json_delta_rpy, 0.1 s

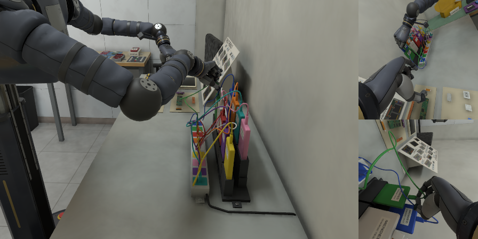R 627 107 927, 77 -3 -64, 11 99 9, 0, tips 17 38 107, 19 52 109, 7 45 62, -10 44 56, -22 42 51. L 443 348 913, 0 -25 -97, -42 88 -23, 44, tips 15 -6 120, 15 -87 121, 6 -44 74, -10 -40 66, -21 -39 60. Base. Camera 382 -842 1265, 9 90 -44, 100 -9 1

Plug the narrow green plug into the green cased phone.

{"right": {"position": {"x": 0.5, "y": -0.5, "z": -2.1}}}
